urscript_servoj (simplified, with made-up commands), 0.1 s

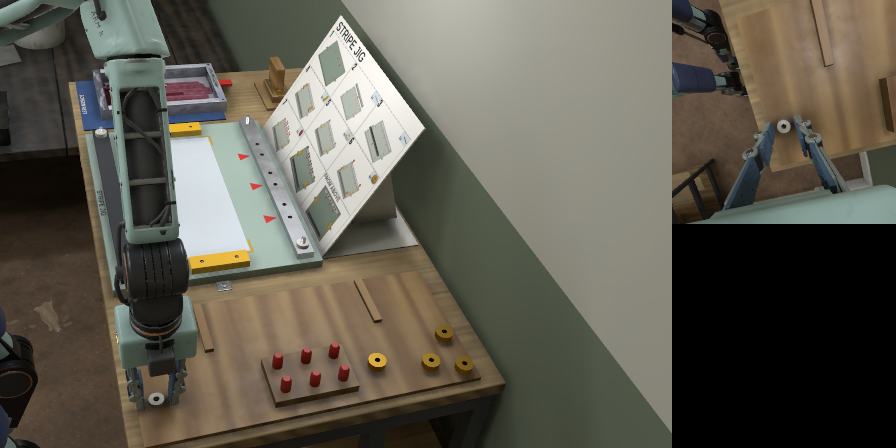R joints 22 52 -35 110 52 43 -1, 325 -307 31, 0 14 -99, 100 0 0, 35. Torso joints 429. Base. Camera 241 -1023 943, 32 71 -63, 94 -32 12
servoj([0.3771, 0.9087, -0.6088, 1.9236, 0.9007, 0.7539, -0.0175])
rq_move(191)
set_torso([0.429])
set_base([0.000, 0.000, 0.0000])

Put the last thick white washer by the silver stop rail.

servoj([0.3762, 0.9037, -0.6062, 1.9320, 0.9064, 0.7415, -0.0236])
rq_move(255)
